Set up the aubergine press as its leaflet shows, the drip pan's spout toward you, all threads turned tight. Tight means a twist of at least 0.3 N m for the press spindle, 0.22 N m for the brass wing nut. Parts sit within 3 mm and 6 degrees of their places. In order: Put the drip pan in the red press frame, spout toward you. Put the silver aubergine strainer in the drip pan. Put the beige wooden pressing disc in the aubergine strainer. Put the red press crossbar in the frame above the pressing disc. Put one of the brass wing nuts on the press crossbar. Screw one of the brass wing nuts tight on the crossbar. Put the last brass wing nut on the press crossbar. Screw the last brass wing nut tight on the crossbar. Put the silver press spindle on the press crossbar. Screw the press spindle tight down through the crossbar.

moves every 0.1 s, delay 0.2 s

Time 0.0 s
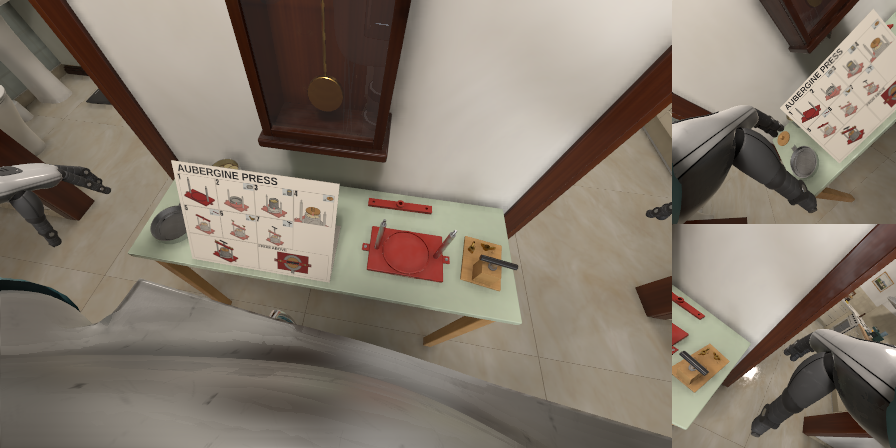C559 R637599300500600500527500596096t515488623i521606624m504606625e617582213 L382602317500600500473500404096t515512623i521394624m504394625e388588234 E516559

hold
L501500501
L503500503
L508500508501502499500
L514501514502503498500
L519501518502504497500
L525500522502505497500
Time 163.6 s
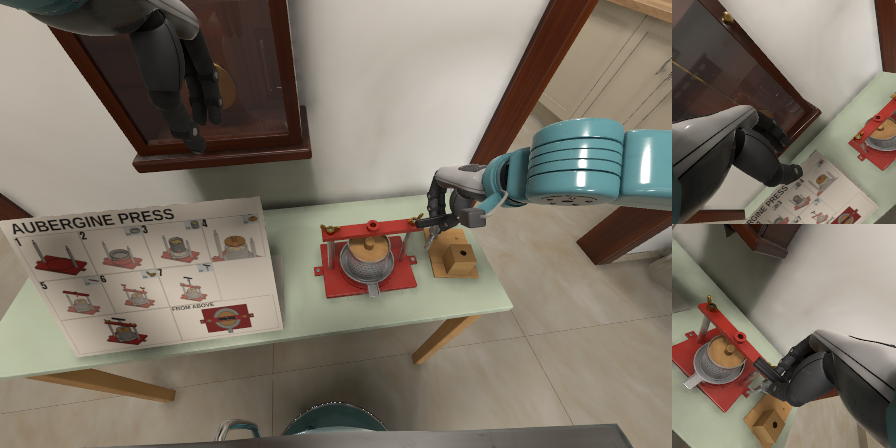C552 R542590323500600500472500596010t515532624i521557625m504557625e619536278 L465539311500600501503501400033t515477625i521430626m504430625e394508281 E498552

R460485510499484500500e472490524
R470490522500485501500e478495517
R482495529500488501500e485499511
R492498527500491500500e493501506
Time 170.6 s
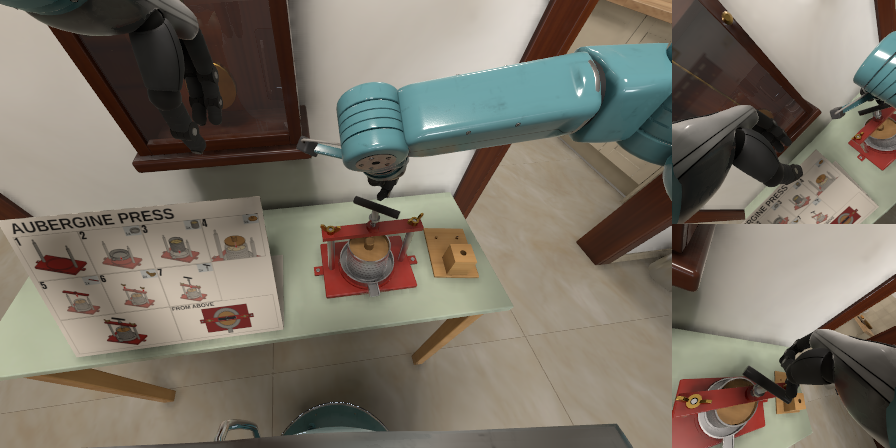C552 R519589335500600500554500584000t525578599i521583625m506526595e577528305 L465539311500600500503500400033t515477625i521430626m504430625e394508281 E498552

R503509488t501505493m500501495
R503512490m500501496
R502513494m500501496
R505509489m500501496e502497499
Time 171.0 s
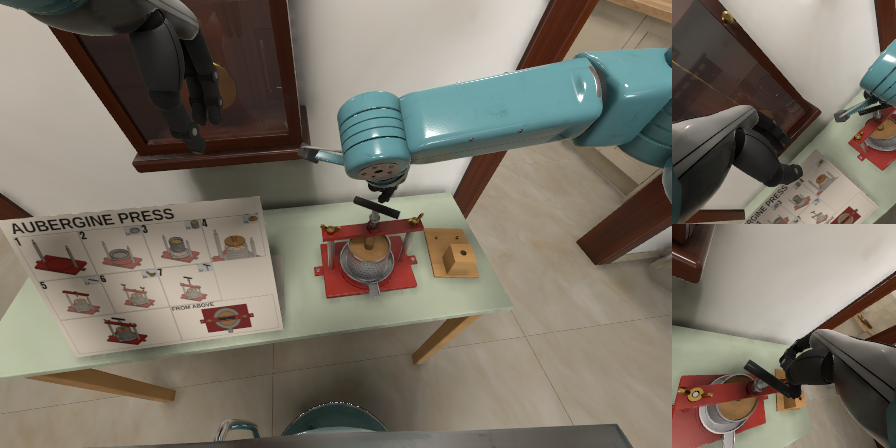C552 R519590333500600500554500584000t525577597i521583625m505526589e578529305 L465539311500600500503500400033t515477625i521430626m504430625e394508281 E498552

R507504481m500501496e503489498
R503500477500501500500m500501496e498489499
R494500477m500501496e489489501
R484500480t501505493i499489500m500502496e479489503
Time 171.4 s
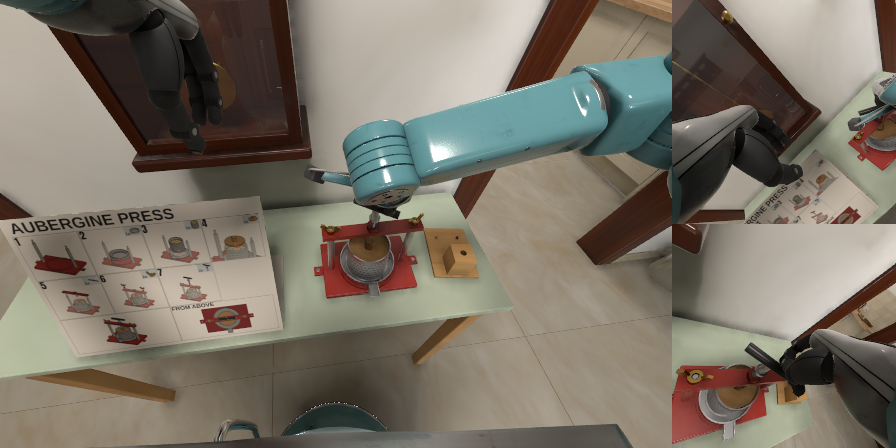C552 R521594327500600500554500584000t525578597i521583625m506528582e579529304 L465538311500600500503500400033t515477625i521430626m504430625e394508281 E498552

R478501486m500502496e474493504
R474501497m500502496
R474500507m500502496
R479500515500500500500m500502496
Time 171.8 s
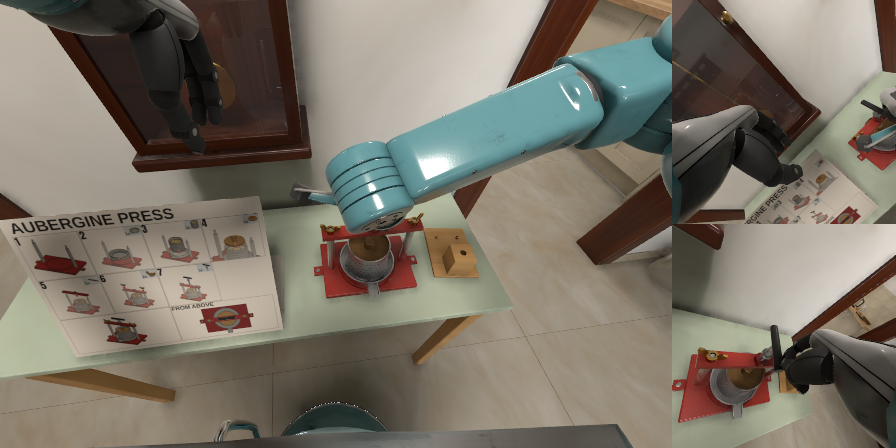C552 R516594319500600500555500584000t525578596i521584625m506530577e571525305 L465539311500600500503500400033t515477625i521430626m504430625e394508281 E498552

R486500522m500502497
R496501526500500500500m500503497
R506501525m500503497
R516501520m500503497
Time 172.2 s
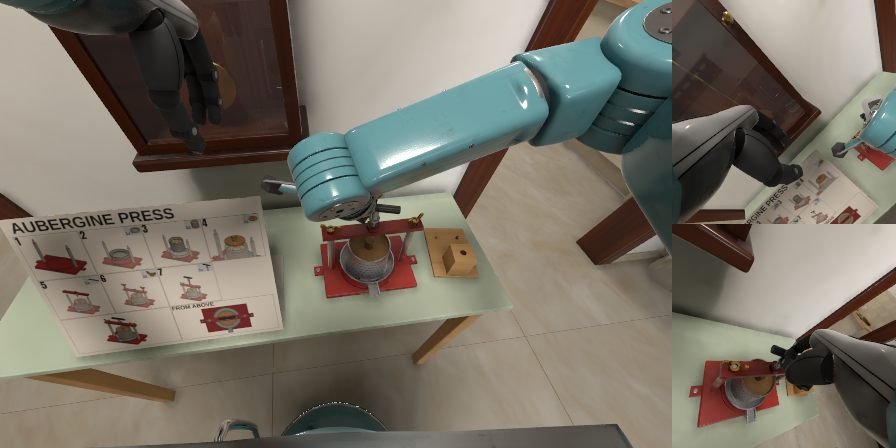C552 R508594324500600500555500583000t525577597i520581625m506533572e563526307 L465538311500600501503501400033t515477625i521430626m504430625e395508282 E498552

R523501514500501501500m500503497e521496497
R526501504m500503497
R526501494m500503497
R521501485m500503497
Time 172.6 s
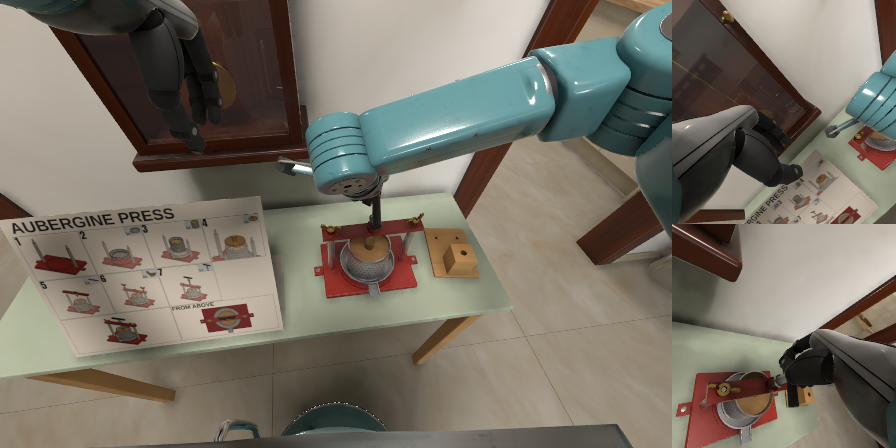C552 R513595332500600500556500583000t526577597i521581625m506537567e569526306 L465539311500600500503500400033t515477625i521430626m504430625e395508281 E498552

R515500478500501499500
R504500475
R494501475
R485501479
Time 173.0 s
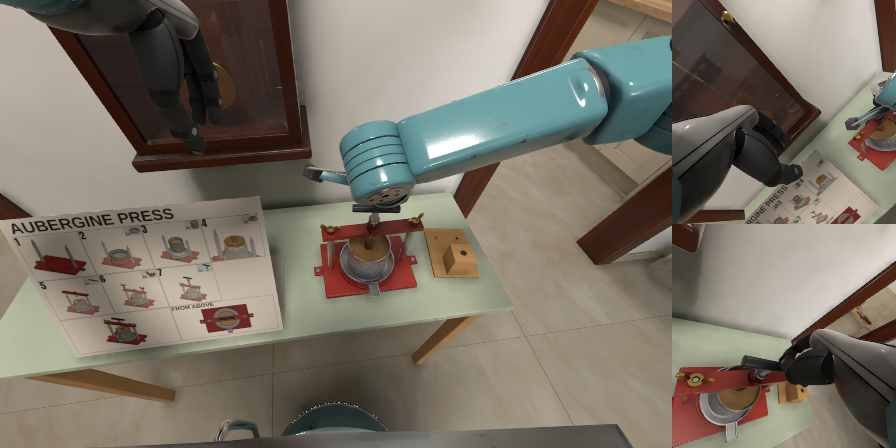C552 R521595327500600500556500583000t526577597i522582625m505540564e577525304 L465539311500600500503500400033t515477625i521430626m504430625e394508281 E498552

R478501486500501500500i500490500
R474500497e473500504
R474500506e476500503
R478500515e483501502
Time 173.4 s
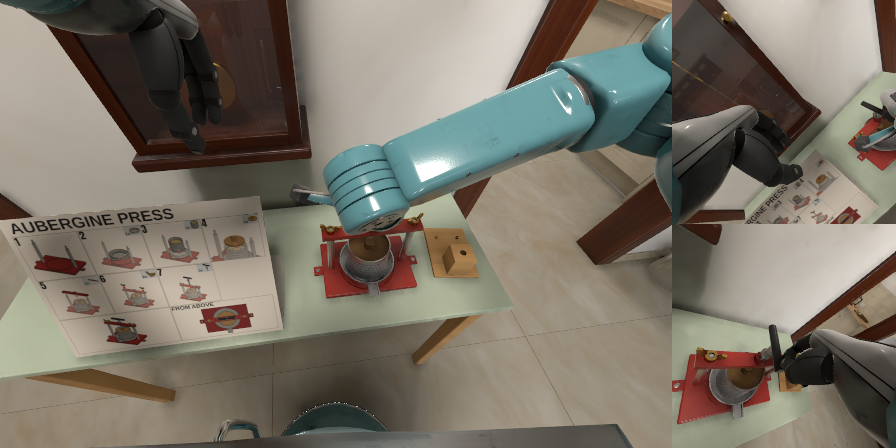C552 R516595319500600501557499582000t526577596i521583626m505541564e570526306 L465539311500600500503500400033t515477625i521430626m504430625e394508281 E498552

R485500522e490502501
R495500526500500500500e498500500
R506501526e507501500
R516502521e515500499
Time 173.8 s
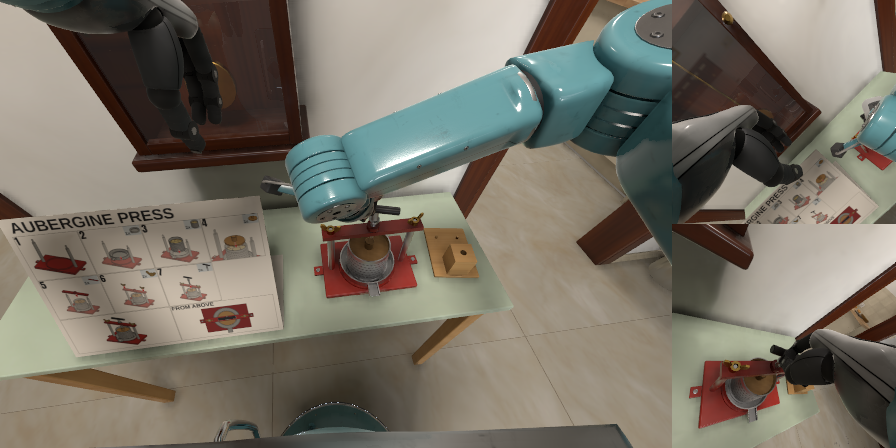C552 R508595324500600500557500582000t526577597i521582626m505541564e563527307 L465538311500600501503501400033t515477625i521430626m504430625e395508281 E498552

R522501514500501501500e520499498
R525500504e525496496
R525501494
R521501485
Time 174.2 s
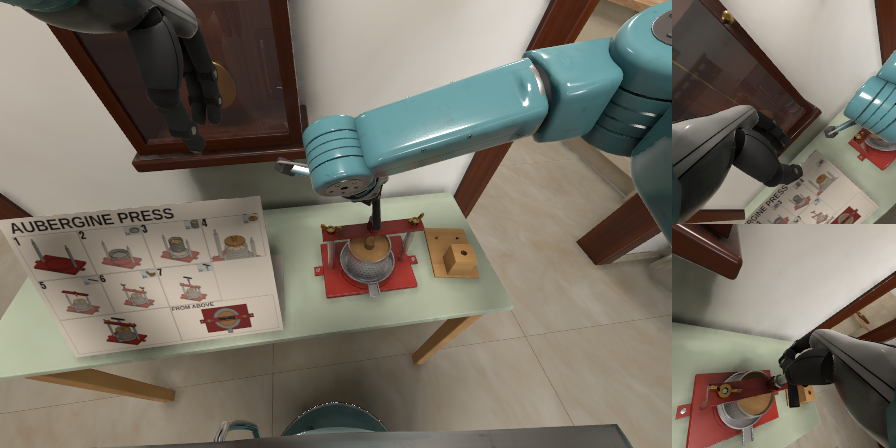C552 R513595332500600500558500581000t526577597i522581626m505541564e568526306 L465538311500600500503500400033t515477625i521430626m504430625e395508281 E498552

R515501479500501499500
R505500476
R495500475
R485500479
